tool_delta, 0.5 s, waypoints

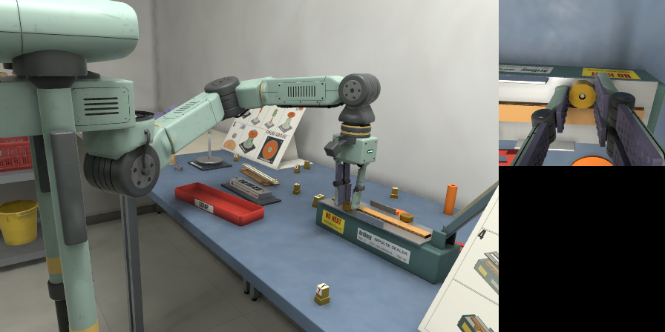R 235 298 814, 0 100 0, -59 0 81, 24. Base. Camera 1246, 1 27 96, 100 -2 0

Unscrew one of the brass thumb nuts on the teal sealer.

R500501500500500367490 B500500500
